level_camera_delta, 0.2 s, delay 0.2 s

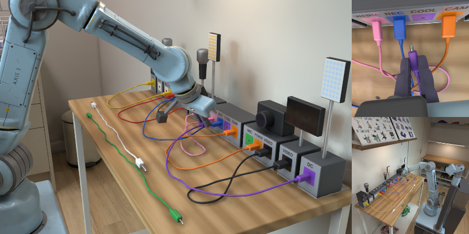R 70 345 927, 42 86 28, 56 0 -83, 11. Base. Camera 1211, 0 34 94, 100 1 0

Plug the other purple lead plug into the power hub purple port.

R529514498500516500489
